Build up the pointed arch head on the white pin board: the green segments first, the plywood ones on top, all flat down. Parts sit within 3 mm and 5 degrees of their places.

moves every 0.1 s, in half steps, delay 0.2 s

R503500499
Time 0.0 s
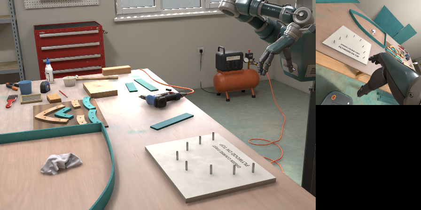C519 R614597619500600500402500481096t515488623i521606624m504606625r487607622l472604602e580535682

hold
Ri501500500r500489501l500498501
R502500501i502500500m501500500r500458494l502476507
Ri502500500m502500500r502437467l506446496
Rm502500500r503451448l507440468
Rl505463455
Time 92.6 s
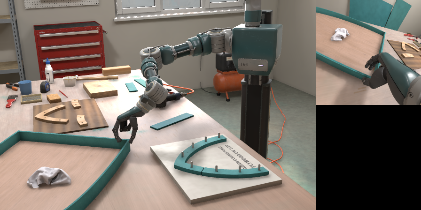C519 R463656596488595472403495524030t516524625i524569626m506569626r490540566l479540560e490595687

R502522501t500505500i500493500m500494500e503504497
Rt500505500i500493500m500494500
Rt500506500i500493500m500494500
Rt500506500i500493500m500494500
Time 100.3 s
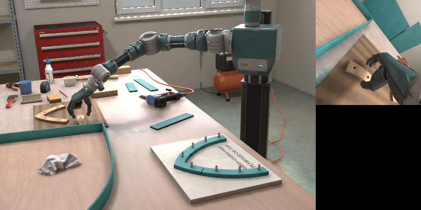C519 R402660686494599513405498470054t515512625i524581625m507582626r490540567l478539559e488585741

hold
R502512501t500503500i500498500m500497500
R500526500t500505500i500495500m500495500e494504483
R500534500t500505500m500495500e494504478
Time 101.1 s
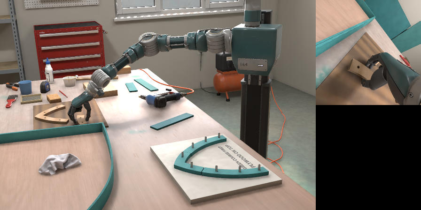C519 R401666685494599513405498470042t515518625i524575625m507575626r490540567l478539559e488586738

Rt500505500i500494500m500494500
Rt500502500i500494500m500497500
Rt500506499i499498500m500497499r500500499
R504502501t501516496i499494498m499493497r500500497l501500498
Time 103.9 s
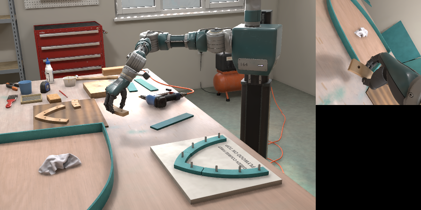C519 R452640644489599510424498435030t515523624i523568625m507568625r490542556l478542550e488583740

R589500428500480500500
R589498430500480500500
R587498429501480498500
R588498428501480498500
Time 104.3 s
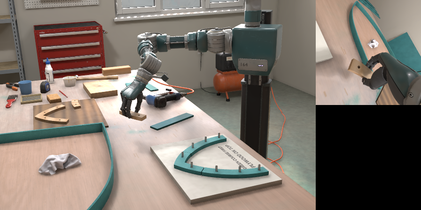C519 R468640630487599509433497426030t515523624i523568625m507568625r490542556l478542550e485584729

R588500428500480500500e498502426
R589498428500480500500
R589498430500480500500
R587498429500480500500
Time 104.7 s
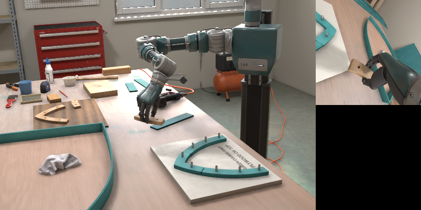C519 R489640613486599507446498416030t515523624i523568625m507568625r490542556l478542550e484585714

R587498429500480500500
R588498428500480500500e518500419
R588500428499480502500
R588498428499480502500
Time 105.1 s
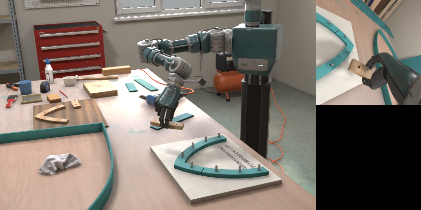C519 R507640598485599505459499409030t515523624i523568625m507568625r490542556l478542550e486587696

R589498430500480500500
R589498430500480500500
R587498429498480499500e545500421
R587498429498480499500
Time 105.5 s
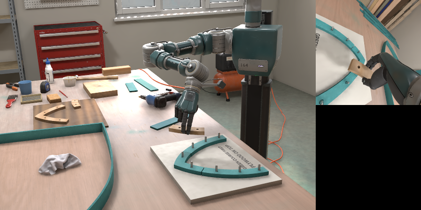C519 R525640583484599503473499404030t515523624i523568625m507568625r490542556l478542550e493588678

R587498429500480500500
R588500428500480500500
R588498428499480502500e565500429
R587498429497480501500e567498435
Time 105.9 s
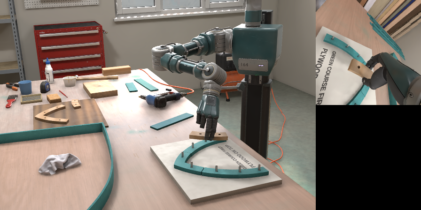C519 R542640569484599502486499401030t515523624i523568625m507568625r490542556l478542550e503588662

R587496429497480501500e576502436
R584504430500482500500t502527492i499487497m499487495r500501500e579508443
R581514433500482500500e585510446
R563532450500486500500
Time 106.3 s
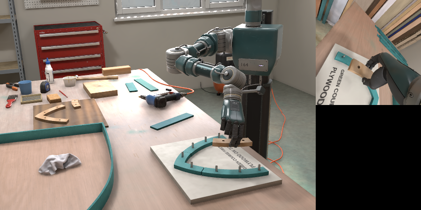C519 R562640552484599499502499400030t515523624i523568625m507568625r490542556l478542550e518588647

R535544473497492501500
R512540492
R502520501
hold
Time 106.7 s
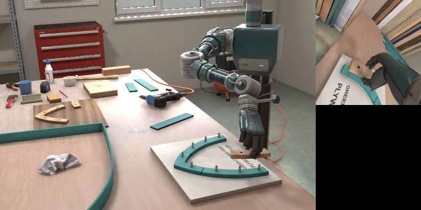C519 R573647543484599498510500401030t514523624i524568626m506568625r490543556l478542551e532591639

hold
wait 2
R499500502
hold
hold
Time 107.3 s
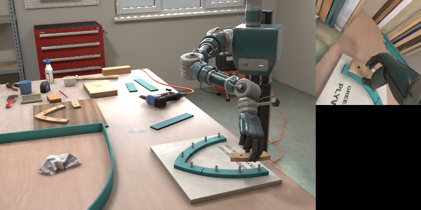C519 R573648543484599497510499401030t514523624i524568626m506568625r490543556l478542551e532593639

hold
R499516502500500496500
R497534501497500492500
R497538503499500493500
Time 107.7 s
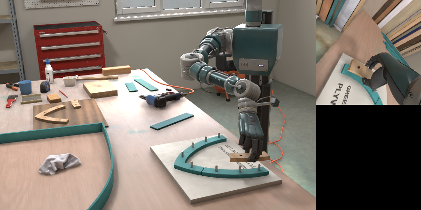C519 R573648543484599497510499401030t514523624i524568626m506568625r490543556l478542551e532593639

R499530502
R501530503
R504532501
R504522501
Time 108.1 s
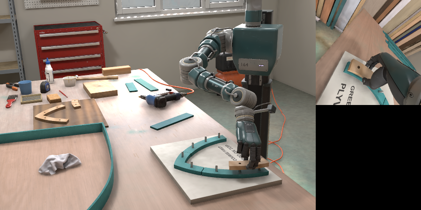C519 R572656543488599497510498401030t514523624i524568626m506568625r490543556l478542551e531598641

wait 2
Rt502521495i499490498m499490497
Rt501507499i500497499m500497499
Rt500499500i500501500m500501500
Rt500499500i500501500
Rt500499500i500502500m500502500
Rt500498500i500502500m500502500
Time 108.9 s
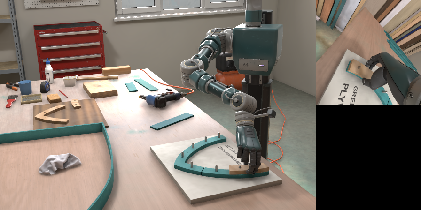C519 R573660543488599496510498401032t514522624i524569626m506568625r490543556l478542551e532600641

Rt500495500i500506500m500506500r500499501l500499501
Rt501496500m500506500r500500503l501497503
Rt501498500m500504500r500499504l500499504
Rr500499503l500499503
Rr500497504l501499505
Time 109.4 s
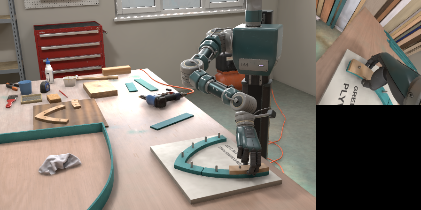C519 R573660543488599497510498401041t514518625i524574626m506574625r490543557l478541551e532600641

Rt500501500r500498504l501499504
Rr500498503l501500504
Rr500500502
Rr500500502
